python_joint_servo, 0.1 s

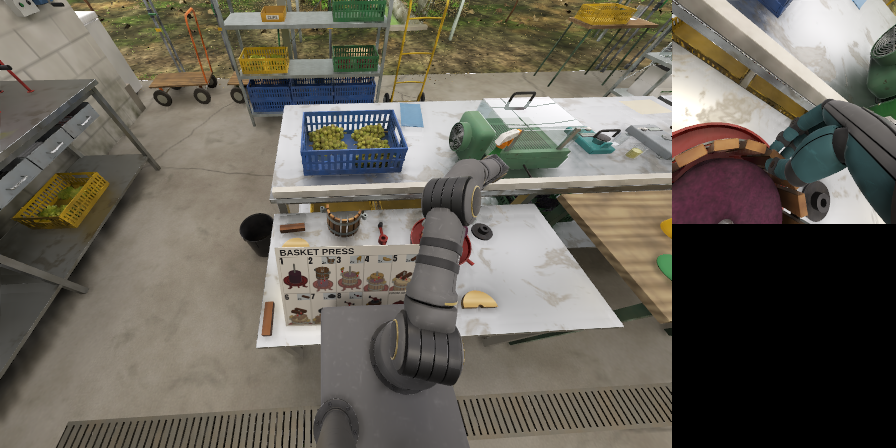R joints 12 57 -39 68 52 55 -48, 521 -281 176, -31 11 -95, 93 -19 -32, 6, tips 12 29 104, 17 47 104, 3 48 105. Torso joints 585. Base. Camera 12 155 807, 58 -2 -82, -4 -100 0
arm.servo_j([0.218, 0.994, -0.687, 1.193, 0.909, 0.960, -0.841])
arm.gripper.move(0.006)
arm.move_thumb(0.012, 0.029, 0.104)
arm.move_index(0.017, 0.047, 0.104)
arm.move_middle(0.003, 0.048, 0.105)
torso.move(0.585)
base.move(0.000, 0.000, 0.000)

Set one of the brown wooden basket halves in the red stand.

arm.servo_j([0.219, 0.976, -0.666, 1.264, 0.935, 0.903, -0.888])
arm.gripper.move(0.000)
arm.move_thumb(0.013, 0.043, 0.099)
arm.move_index(0.017, 0.037, 0.101)
arm.move_middle(0.003, 0.044, 0.103)
